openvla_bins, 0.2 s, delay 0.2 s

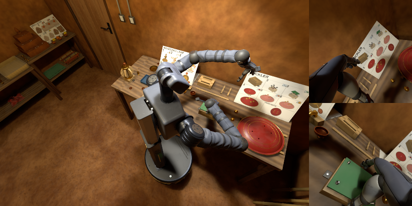R 472 38 1259, 15 57 81, 56 -72 40, 96, tips 15 -12 123, 23 105 124, 6 106 125, -10 40 66, -21 39 59. L 604 -174 978, 12 59 80, -89 42 -18, 96, tips 15 12 123, 21 -106 124, 4 -106 125, -13 -107 122, -28 -104 102. Base. Camera 1165, -12 -59 -80

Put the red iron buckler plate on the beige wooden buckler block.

126 117 114 128 128 128 255 128 128 128 128 128 128 128 128 128 128 128 128 128 128 128 128 128 128 128 128 128 255 128 128 128 128 128 128 128 128 128 128 128 128 128 128 128 128 128 128
